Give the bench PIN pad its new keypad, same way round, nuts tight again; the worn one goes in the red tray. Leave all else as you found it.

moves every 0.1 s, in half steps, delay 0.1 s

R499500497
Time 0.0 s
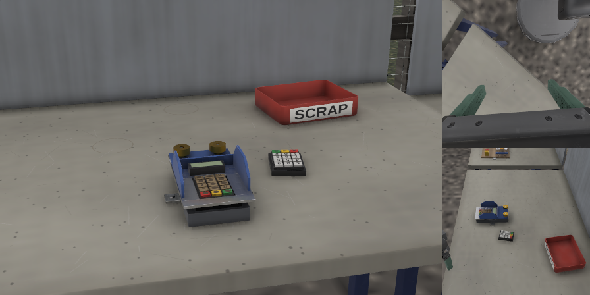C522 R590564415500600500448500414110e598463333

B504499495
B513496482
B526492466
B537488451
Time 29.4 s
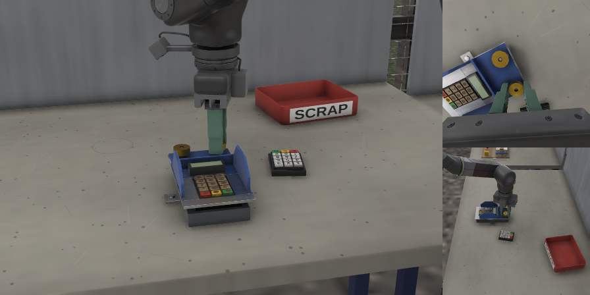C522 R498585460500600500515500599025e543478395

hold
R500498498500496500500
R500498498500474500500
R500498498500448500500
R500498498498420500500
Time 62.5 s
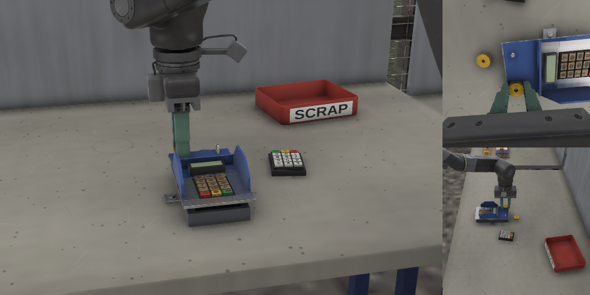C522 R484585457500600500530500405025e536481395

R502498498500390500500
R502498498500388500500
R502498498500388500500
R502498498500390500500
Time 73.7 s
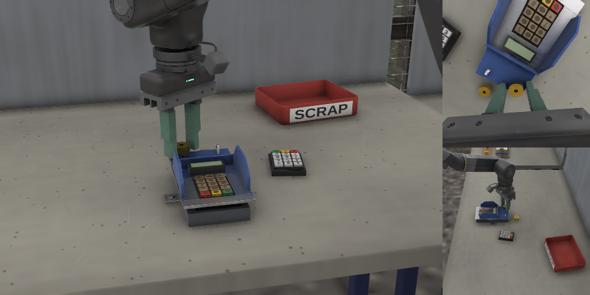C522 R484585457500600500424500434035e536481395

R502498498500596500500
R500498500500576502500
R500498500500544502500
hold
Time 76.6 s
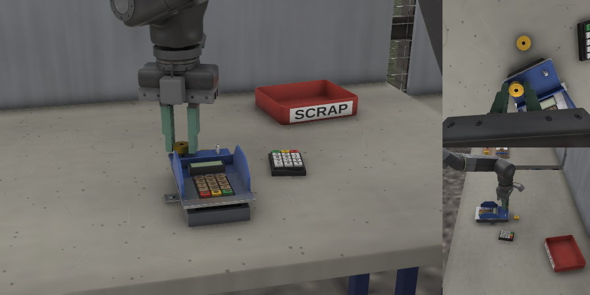C522 R484584457500600500600500492025e536481395

R502494498500402500500
R502494498500416500500
R502496498500450500500
hold
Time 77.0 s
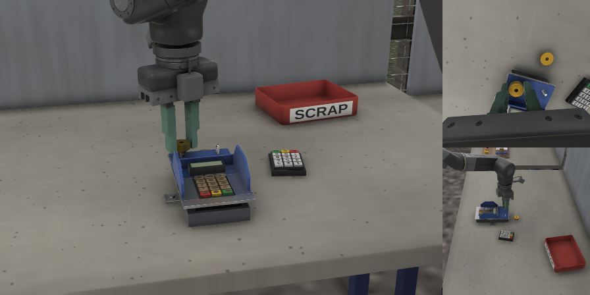C522 R484583457500600500584500555025e536481395

hold
hold
R502484498
R500470502
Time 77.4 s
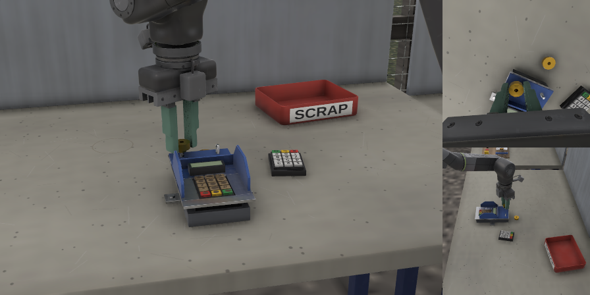C522 R484583457500600500575500566025e536481395

R488466524500502500500
R474478551500504500500
R468512562500504500500
R473546556500504500500
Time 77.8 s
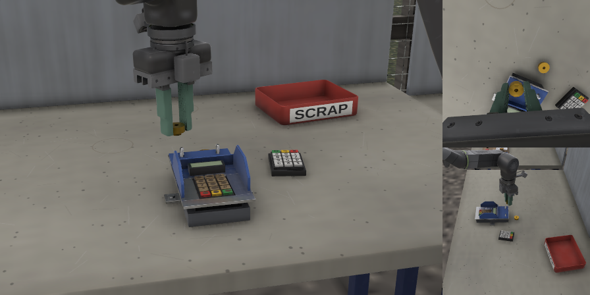C522 R481577463500600500576500565025e535483397

R485566534
R496570510
R502552498
R502530498
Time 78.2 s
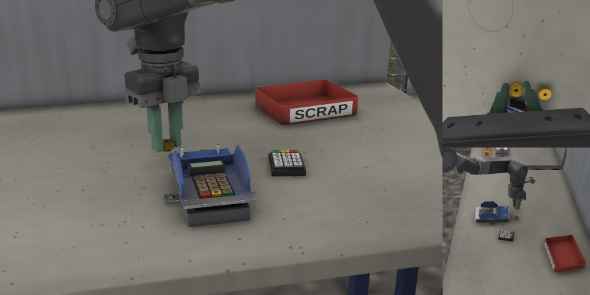C522 R477590471501600500577500563025e528491405

R500512500
hold
R502500498
hold
R502500498500502500513
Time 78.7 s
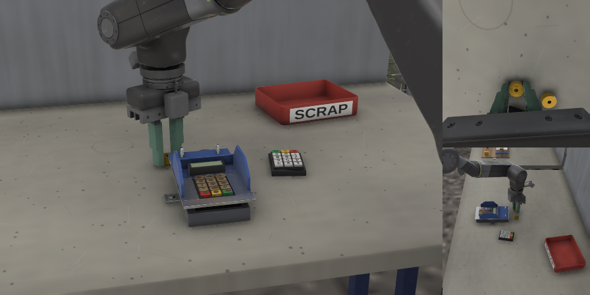C522 R477594471500600500577500563025e527493406

hold
hold
hold
R502494498
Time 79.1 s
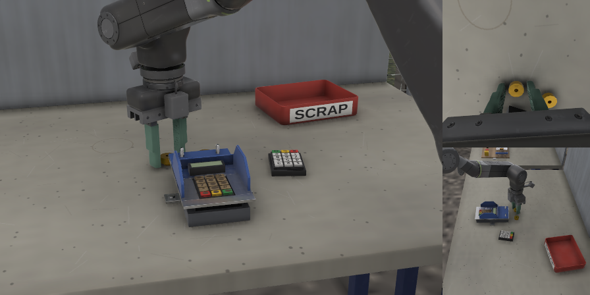C522 R477595471500600500578500563038e527493406

R502474498
R500454498
R500446500
R502448500
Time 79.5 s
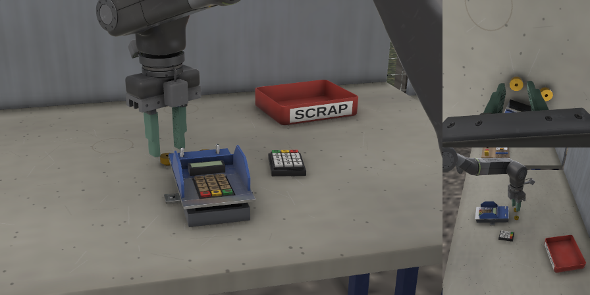C522 R477588471500600500578500563038e528491405

R502468498
hold
hold
hold
R502480500500500500540
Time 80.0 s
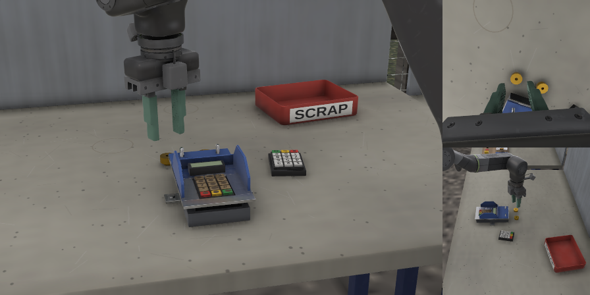C522 R477583471500600500578500563038e530489403

R503460496500500500540
R513446480500508502540
R525444459500518500540
R541460434500530500540
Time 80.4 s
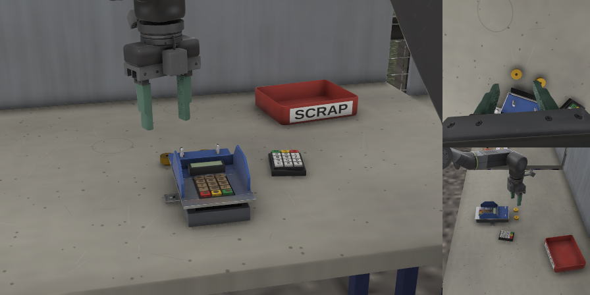C522 R478576469500600500579500561070e532486401

R552486413500540500500
R560498404500544500500
R557504408500542500500
R543530430500532500500
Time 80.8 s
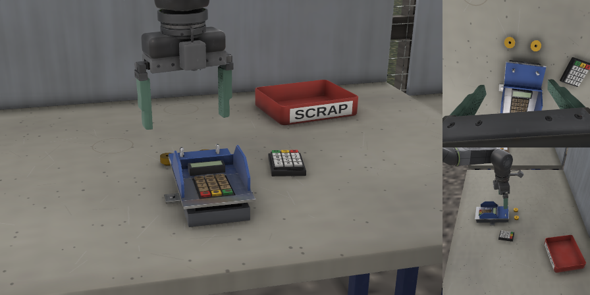C522 R488571452500600500593500537110e544475388

R527558460498520500500
R511566483
R503558494
R502540498500500500500
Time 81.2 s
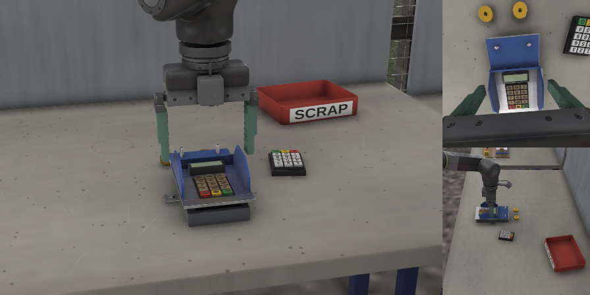C522 R494581442500600500598500521110e546472384

R502524498
R502510498
hold
hold
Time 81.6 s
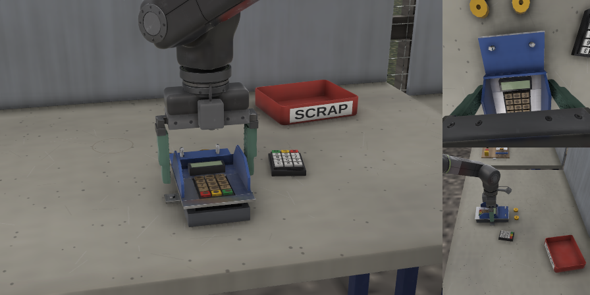C522 R494588442500600500598500521110e543474386

R502498500500500500460
R502498500500500500460
R502498498500500500460
R502498498500500500460
R502496498500500500490
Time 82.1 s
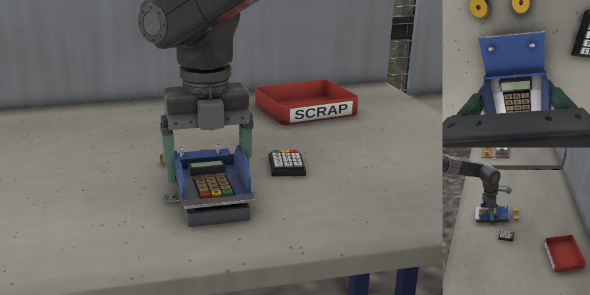C522 R494588442500600500598500521096e543474386

R502488498500500500490
R500476498500500500490
R500466500
R498458498
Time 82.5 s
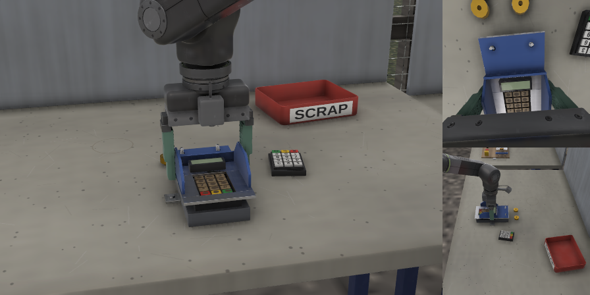C522 R494586442500600500598500521096e544473385

R486456486
R468460471
R441474450
R418490430
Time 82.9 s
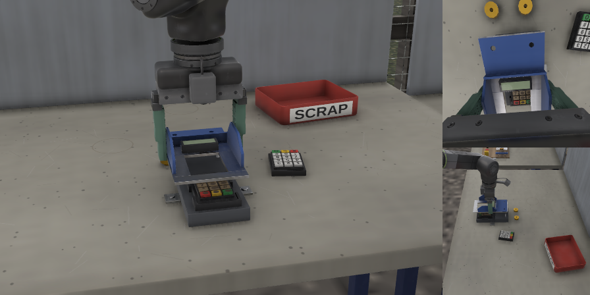C522 R491577439500600500598500521096e546472382

R407498421
R409502421
R423524433
R445550451
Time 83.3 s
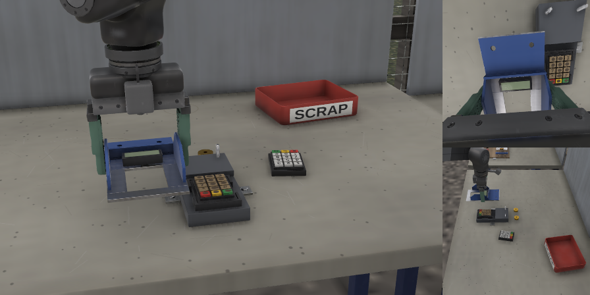C522 R474576425501600500598499521096e538474376

R472570475
R493574493
R504556501
R504532501
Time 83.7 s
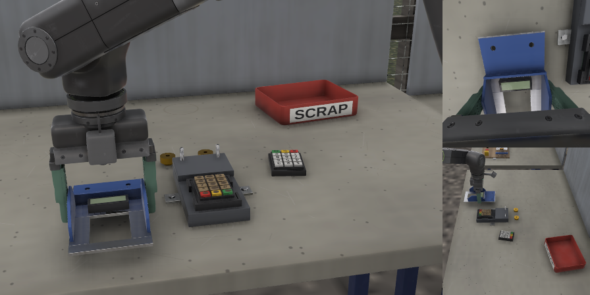C522 R463591416501600500598500521096e528479376

R504512499
hold
hold
hold
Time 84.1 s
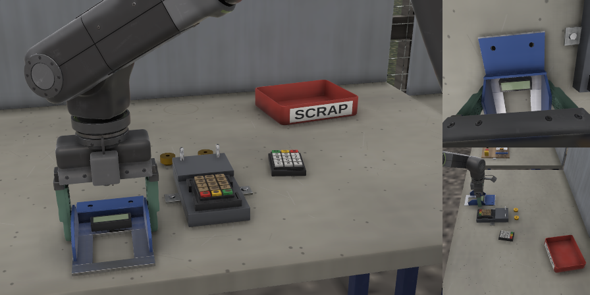C522 R464595416500600500598500521096e526481377

R502500500500500500514
hold
hold
hold
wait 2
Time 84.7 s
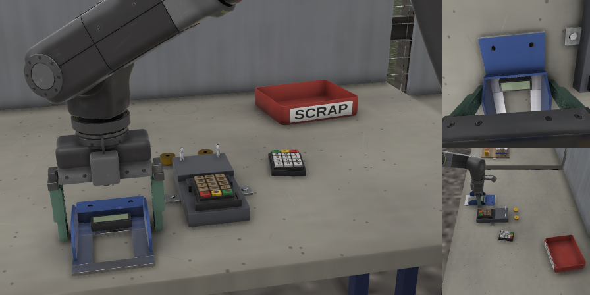C522 R464595416500600500598500521110e526481377

R502488500
R502468500
R504442501
R506420501
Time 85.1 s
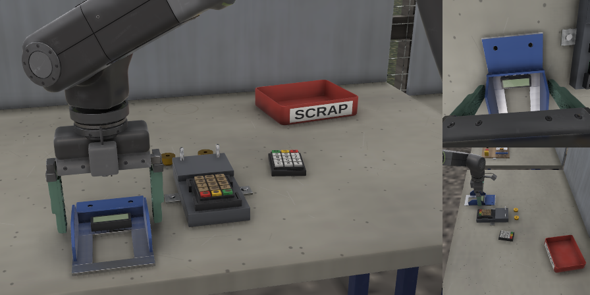C522 R464591416500600500598500521110e527480376

R528422513
R564448530
R594474543
R606490549
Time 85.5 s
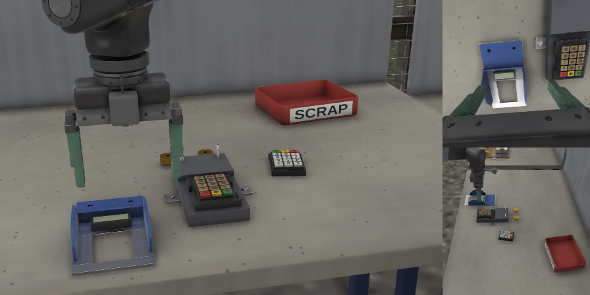C522 R473578421500600500598500521110e537474375

R605504551
R598518548
R572534534
R534552514
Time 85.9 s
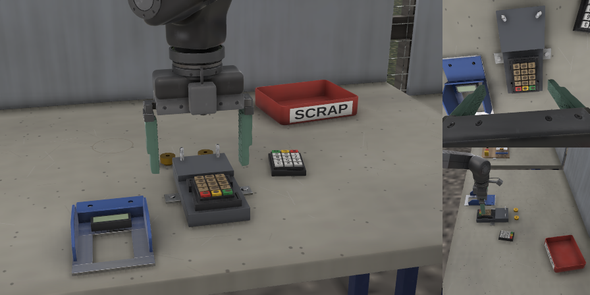C522 R494580431500600499598500520110e549470378

R508554501
R500538500
R500518498
R502506498
